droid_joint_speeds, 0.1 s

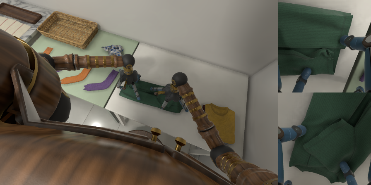R joints 54 21 -97 107 23 -104 62, 482 -45 25, -4 0 -100, 97 -24 -4, 123, tips 0 -69 179, 145 0 159, 0 73 179, -146 0 157. L joints 68 59 -120 111 50 -80 20, 493 270 24, -4 3 -100, -80 59 5, 107, tips 0 61 179, 144 0 160, 0 -66 178, -143 0 160. Torso joints 496. Base. Camera 90 24 917, 38 15 -91, 37 -93 0

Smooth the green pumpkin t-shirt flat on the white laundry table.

[0.00, 0.00, 0.00, 0.00, 0.00, 0.00, 0.00, 0.36, 0.000, 0.016, 0.000, 0.000, 0.000, 0.000, 0.000, -0.029, -0.001, 0.011, 0.000, 0.007, 0.00, 0.00, 0.00, 0.00, 0.00, 0.00, 0.00, 0.47, 0.000, 0.000, 0.000, 0.000, 0.000, 0.000, 0.000, 0.012, 0.010, 0.011, 0.000, 0.011, 0.000, 0.000, 0.000, 0.00]
